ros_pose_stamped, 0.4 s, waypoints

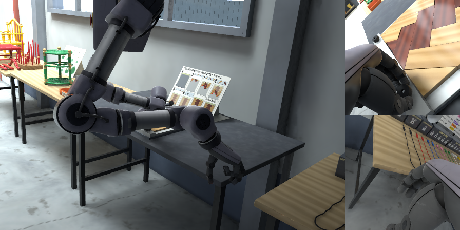R 293 -331 145, 0 0 -100, 100 0 0, 56, tips 15 11 124, 24 82 125, 5 82 125, -11 40 66, -27 38 59. L 179 379 46, 0 0 -100, 37 -93 0, 17, tips 15 -32 123, 22 -63 124, 5 -63 124, -11 -40 63, -27 -38 57. Base. Camera -79 -1129 613, 23 92 -30, 97 -22 7
right_pose: {position: {x: 0.2925, y: -0.3312, z: 0.1449}, orientation: {x: 0.707, y: 0.707, z: -0.002, w: 0.000}}
right_gripper: {position: 0.0559}
right_thumb: {thumb_x: 0.0151, thumb_y: 0.0111, thumb_z: 0.1240}
right_index: {index_x: 0.0237, index_y: 0.0818, index_z: 0.1253}
right_middle: {middle_x: 0.0050, middle_y: 0.0822, middle_z: 0.1255}
right_ring: {ring_x: -0.0113, ring_y: 0.0402, ring_z: 0.0660}
right_little: {little_x: -0.0271, little_y: 0.0378, little_z: 0.0591}
left_pose: {position: {x: 0.1788, y: 0.3792, z: 0.0464}, orientation: {x: -0.983, y: -0.186, z: 0.002, w: 0.000}}
left_gripper: {position: 0.0167}
left_thumb: {thumb_x: 0.0149, thumb_y: -0.0316, thumb_z: 0.1234}
left_index: {index_x: 0.0219, index_y: -0.0632, index_z: 0.1244}
left_middle: {middle_x: 0.0050, middle_y: -0.0635, middle_z: 0.1242}
left_ring: {ring_x: -0.0113, ring_y: -0.0398, ring_z: 0.0631}
left_little: {little_x: -0.0271, little_y: -0.0375, little_z: 0.0572}
base: {forward: 0.0000, left: 0.0000, turn_left: 0.000}

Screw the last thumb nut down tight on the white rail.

right_pose: {position: {x: 0.2929, y: -0.3306, z: 0.1447}, orientation: {x: 0.707, y: 0.707, z: -0.001, w: 0.001}}
right_gripper: {position: 0.0553}
right_thumb: {thumb_x: 0.0146, thumb_y: 0.0109, thumb_z: 0.1245}
right_index: {index_x: 0.0233, index_y: 0.0816, index_z: 0.1253}
right_middle: {middle_x: 0.0050, middle_y: 0.0816, middle_z: 0.1255}
right_ring: {ring_x: -0.0114, ring_y: 0.0401, ring_z: 0.0658}
right_little: {little_x: -0.0273, little_y: 0.0378, little_z: 0.0587}
left_pose: {position: {x: 0.1778, y: 0.3798, z: 0.0479}, orientation: {x: -0.990, y: 0.141, z: 0.003, w: 0.000}}
left_gripper: {position: 0.0017}
left_thumb: {thumb_x: 0.0204, thumb_y: -0.0672, thumb_z: 0.1054}
left_index: {index_x: 0.0199, index_y: -0.0442, index_z: 0.1174}
left_middle: {middle_x: 0.0050, middle_y: -0.0445, middle_z: 0.1152}
left_ring: {ring_x: -0.0114, ring_y: -0.0398, ring_z: 0.0583}
left_little: {little_x: -0.0271, little_y: -0.0375, little_z: 0.0544}
base: {forward: -0.0005, left: 0.0002, turn_left: 0.000}
